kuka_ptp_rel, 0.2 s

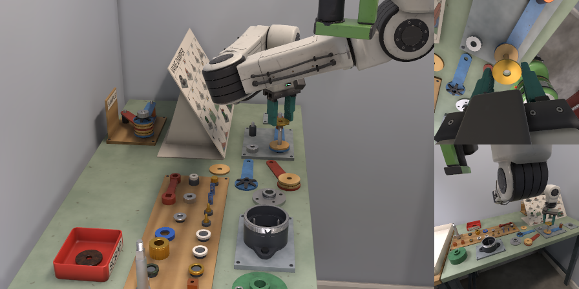R joints -19 71 94 109 -70 -93 -56, 639 -252 969, 0 0 -100, -56 -83 0, 49. Torso joints 513. Base. Camera 261 1188 1603, 33 -84 -44, -93 -37 0

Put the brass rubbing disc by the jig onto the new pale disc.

PTP_REL {A1 -0.06, A2 -0.39, A3 0.39, A4 -0.28, A5 0.50, A6 0.31, A7 0.22}
GRIP(38.8)
